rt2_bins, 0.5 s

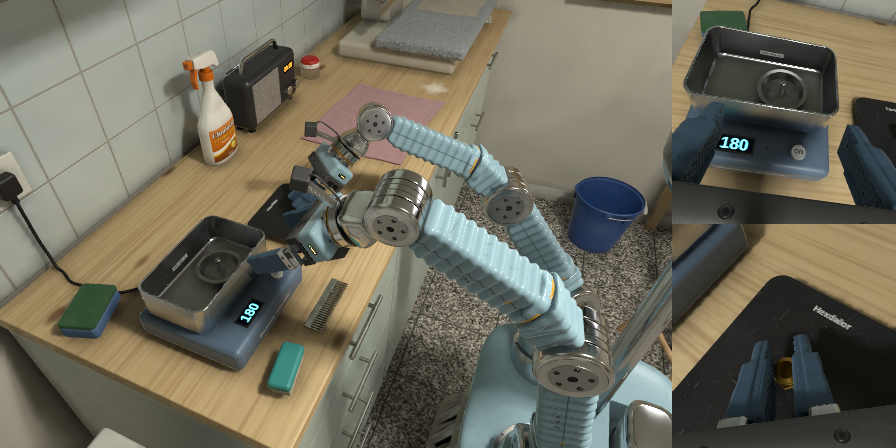R 652 13 956, 53 52 -67, 70 -72 0, 18. L 558 247 1082, 82 -1 -57, -1 -100 0, 94. Camera 263 677 1576, 31 -68 -67, -91 -41 -1

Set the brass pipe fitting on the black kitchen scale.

0 128 128 126 128 128 128 255 128 128 128 128 128 128 0
